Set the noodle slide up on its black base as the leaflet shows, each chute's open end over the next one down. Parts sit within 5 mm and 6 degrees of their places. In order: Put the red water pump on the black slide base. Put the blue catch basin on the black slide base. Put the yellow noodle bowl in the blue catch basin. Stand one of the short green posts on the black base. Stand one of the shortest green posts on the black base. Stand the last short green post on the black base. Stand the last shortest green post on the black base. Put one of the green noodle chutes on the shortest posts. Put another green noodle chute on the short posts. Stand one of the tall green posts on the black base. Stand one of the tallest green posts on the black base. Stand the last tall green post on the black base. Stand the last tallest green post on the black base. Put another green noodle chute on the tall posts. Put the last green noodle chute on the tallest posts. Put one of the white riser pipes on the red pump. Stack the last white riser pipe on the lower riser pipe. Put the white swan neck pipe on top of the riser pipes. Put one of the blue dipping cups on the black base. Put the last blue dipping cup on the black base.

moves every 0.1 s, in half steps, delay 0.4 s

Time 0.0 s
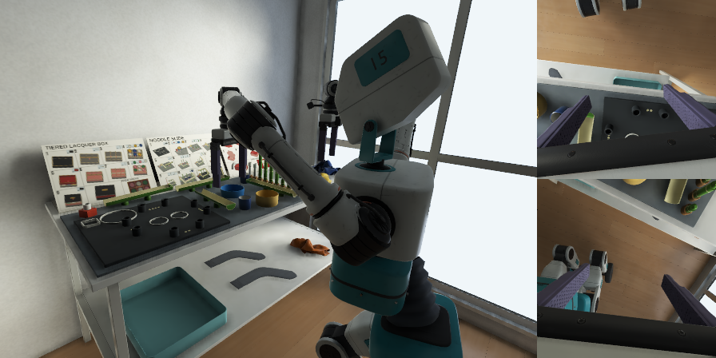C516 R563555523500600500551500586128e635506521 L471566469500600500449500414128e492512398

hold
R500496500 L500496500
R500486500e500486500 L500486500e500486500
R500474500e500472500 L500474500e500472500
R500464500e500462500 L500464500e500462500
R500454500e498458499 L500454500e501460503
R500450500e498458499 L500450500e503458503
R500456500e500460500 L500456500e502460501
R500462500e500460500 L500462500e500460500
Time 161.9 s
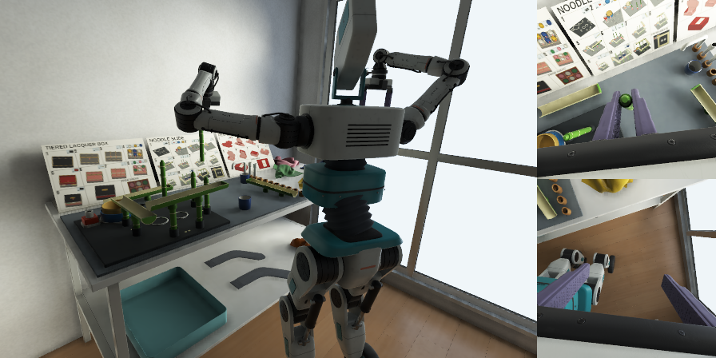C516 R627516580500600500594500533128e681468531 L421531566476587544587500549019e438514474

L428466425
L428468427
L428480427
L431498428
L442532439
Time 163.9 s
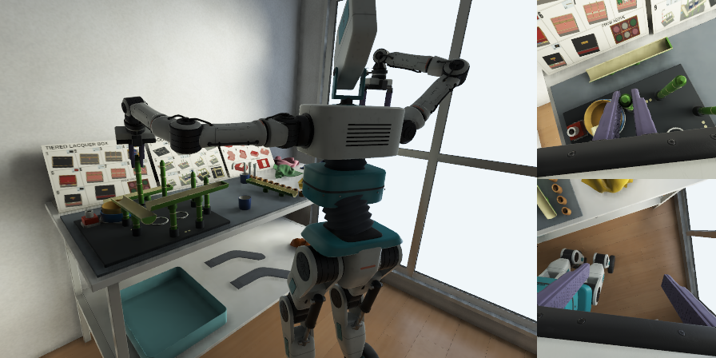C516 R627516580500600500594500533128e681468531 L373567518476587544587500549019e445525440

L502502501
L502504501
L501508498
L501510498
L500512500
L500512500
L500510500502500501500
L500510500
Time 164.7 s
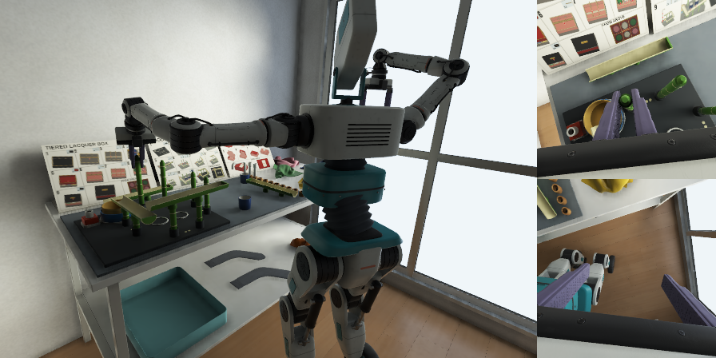C516 R627516580500600500594500533128e681468531 L373568517476587544587500549019e445525440

L500510500
L500510500
L500512500
L500512500
L499510502
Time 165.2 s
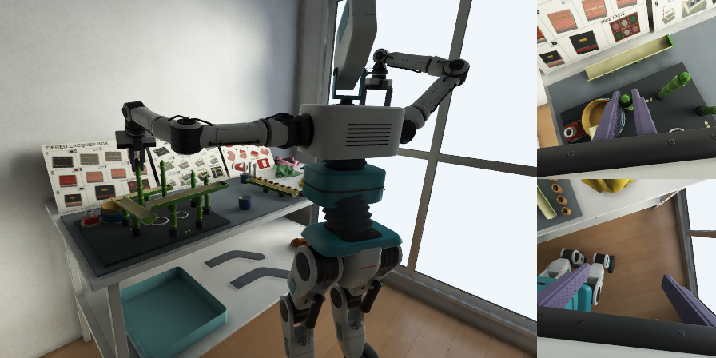C516 R627516580500600500594500533128e681468531 L373571517475586544587500549019e446525439

L499510502
L502510501
L502510501
L500508500
hold
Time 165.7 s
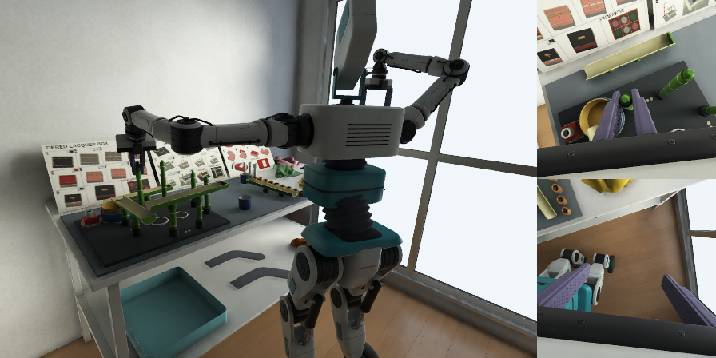C516 R627516580500600500594500533128e681468531 L373574517476586544587500549019e446525439

hold
L500500500
hold
hold
hold
hold
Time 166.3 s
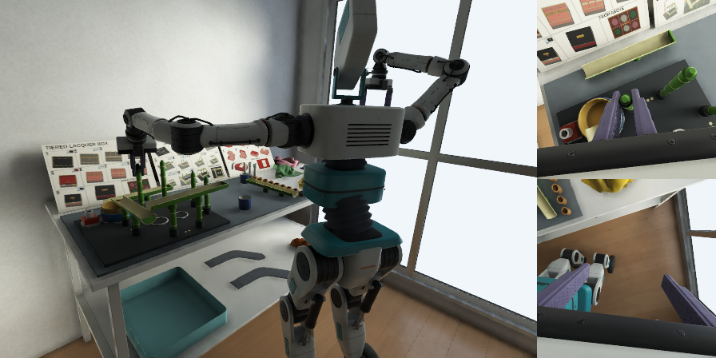C516 R627516580500600500594500533128e681468531 L373575517475586544587500549019e446525438

L500502500500500500515
hold
hold
hold
hold
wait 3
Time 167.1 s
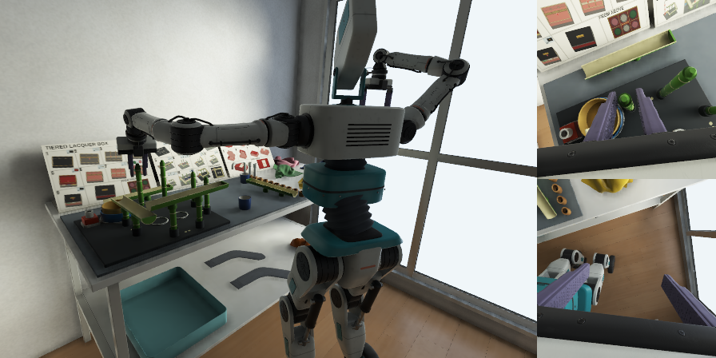C516 R627516580500600500594500533128e681468531 L373576518475586544587500549034e446525438

hold
hold
hold
hold
hold
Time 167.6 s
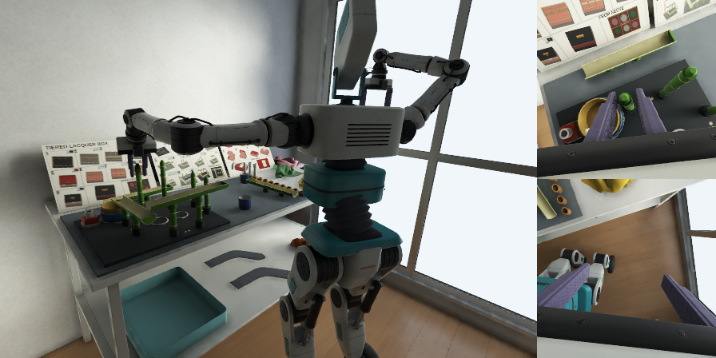C516 R627516580500600500594500533128e681468531 L373576517475586544587500549034e446525438

L500480500
L500456500
L499434502
L499422502
L502432501
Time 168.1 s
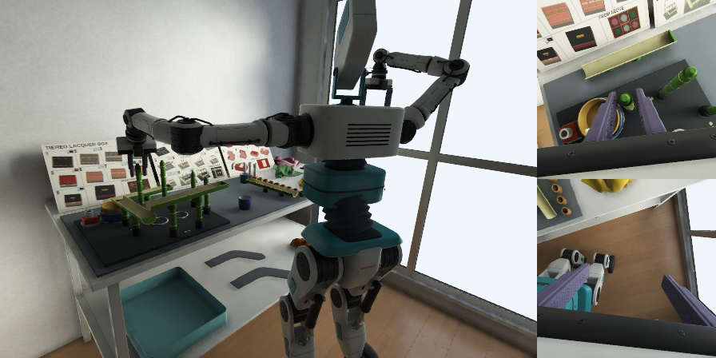C516 R627516580500600500594500533128e681468531 L373575517475586544587500549034e446525438

L502452501
L500476500
hold
hold
hold
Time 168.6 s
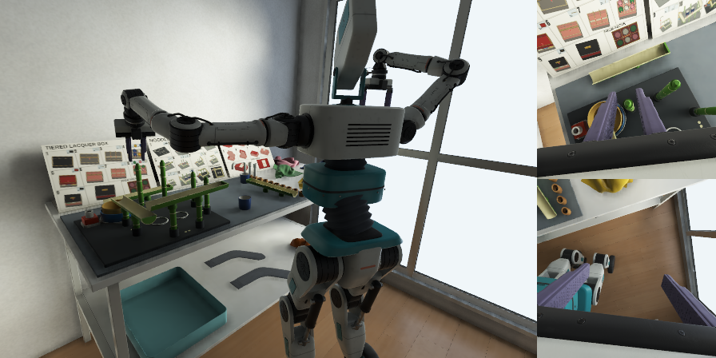C516 R627516580500600500594500533128e681468531 L373557517475586544587500549034e444523442

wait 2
B500500494
B500500483
B500500469
R502500501 L500498504 B500500457
R503500499 B500500447
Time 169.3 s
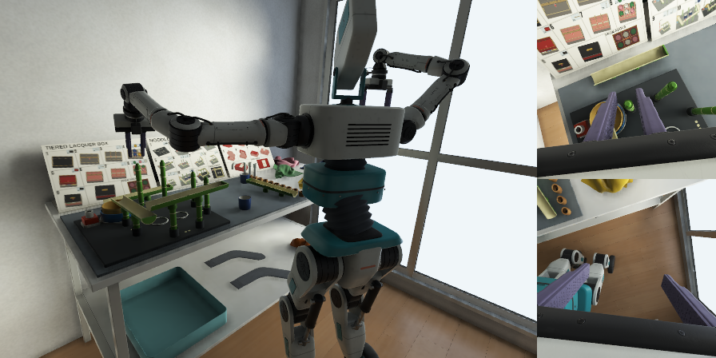C516 R628516579500600500595500532128e681468531 L373556519476586544588500548034e444523443

L501500503 B500500439
B500500432
B500500428
B500500427
L500500500 B500500429
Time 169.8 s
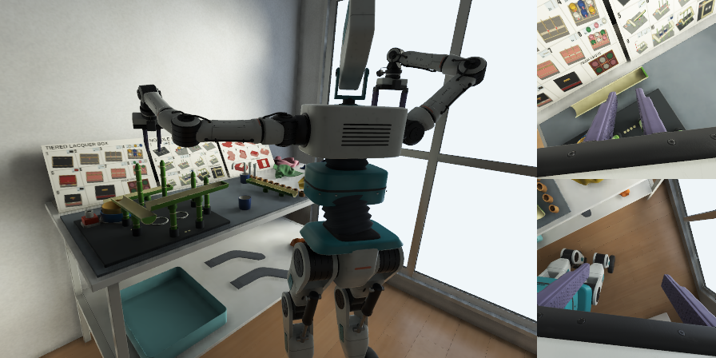C516 R644516569500600500599500515128e688469511 L383556554484586548595500532034e439523467

B500500433
B500500439
B500500447
B500500457
L499500497 B500500469
